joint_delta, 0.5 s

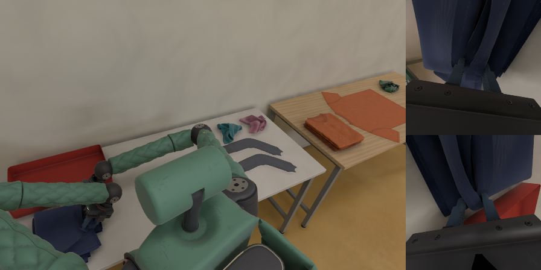R joints 72 33 -92 109 71 -48 -88, 709 82 860, 14 57 -81, 21 78 59, 34. L joints 97 23 -125 123 75 -96 87, 574 120 859, 15 57 -81, -20 -78 -59, 34. Torso joints 699. Base. Camera -188 267 1990, 51 -56 -65, -69 -72 9

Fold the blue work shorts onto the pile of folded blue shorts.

R500520500514505502492502 L498479506494513498512502 T501 B500500500
